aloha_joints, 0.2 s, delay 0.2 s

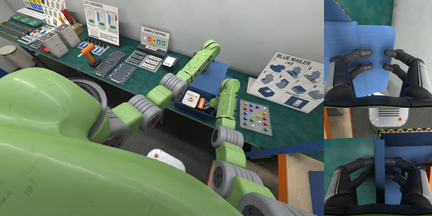R joints -8 24 29 44 121 150 36, 533 -124 8, -31 0 -95, -1 100 1, 12, tips 18 -11 129, 18 17 129, -18 17 129, -18 -11 129. L joints -14 50 23 27 9 -72 -144, 832 54 173, 63 1 -77, 77 0 63, 22, tips 19 19 131, 18 -19 130, -18 -19 131, -18 19 130. Torso joints 695. Base. Camera 94 29 722, 41 22 -88, 46 -89 0
[-0.243, 0.866, 0.394, 0.480, 0.164, -1.262, -2.507, 0.18, 0.019, 0.019, 0.131, 0.018, -0.019, 0.130, -0.018, -0.019, 0.131, -0.018, 0.019, 0.130, -0.139, 0.418, 0.498, 0.761, 2.114, 2.614, 0.632, 0.10, 0.018, -0.011, 0.129, 0.018, 0.017, 0.129, -0.018, 0.017, 0.129, -0.018, -0.011, 0.129, 0.695, 0.000, 0.000, 0.000]

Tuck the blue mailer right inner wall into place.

[-0.244, 0.830, 0.430, 0.500, 0.170, -1.278, -2.505, 0.18, 0.019, 0.019, 0.131, 0.018, -0.019, 0.130, -0.018, -0.019, 0.131, -0.018, 0.019, 0.130, -0.142, 0.400, 0.523, 0.769, 2.094, 2.627, 0.622, 0.13, 0.018, -0.016, 0.130, 0.018, 0.016, 0.130, -0.018, 0.017, 0.130, -0.018, -0.016, 0.130, 0.695, 0.000, 0.000, -0.001]
